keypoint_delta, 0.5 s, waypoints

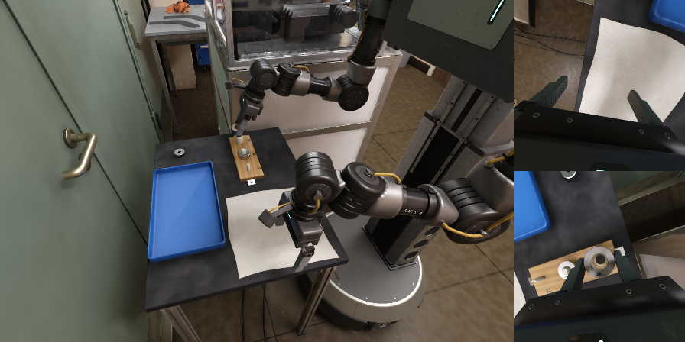R -64 516 760, -41 91 -5, -12 0 99, 52. L 74 525 305, -14 99 -4, -26 0 97, 110. Base. Camera 594, 0 69 72, 100 0 0

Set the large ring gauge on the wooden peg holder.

R501516499500501507501501491 L500500500 B500500500
